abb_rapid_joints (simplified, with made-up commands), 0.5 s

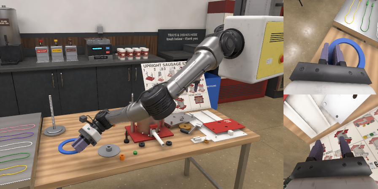R joints 95 17 -126 111 80 -56 133, 411 -50 188, 1 0 -100, 61 79 1, 48. L joints -13 62 -8 76 2 -73 -69, 296 787 108, -6 86 -51, 100 7 0, 16. Torso joints 436. Base. Camera -524 1037 631, 77 -55 -33, -58 -81 1
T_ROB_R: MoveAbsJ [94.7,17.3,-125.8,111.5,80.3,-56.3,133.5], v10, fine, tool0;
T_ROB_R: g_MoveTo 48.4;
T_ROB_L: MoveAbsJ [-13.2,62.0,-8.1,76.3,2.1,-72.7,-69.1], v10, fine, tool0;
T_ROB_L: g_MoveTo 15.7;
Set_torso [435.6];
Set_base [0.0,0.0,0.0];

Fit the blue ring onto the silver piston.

T_ROB_R: MoveAbsJ [94.7,17.0,-125.6,111.1,80.5,-56.3,133.4], v10, fine, tool0;
T_ROB_L: MoveAbsJ [-13.7,63.0,-7.4,77.2,3.0,-73.3,-69.3], v20, fine, tool0;
T_ROB_L: g_MoveTo 7.8;
Set_base [1.1,4.3,-0.5];
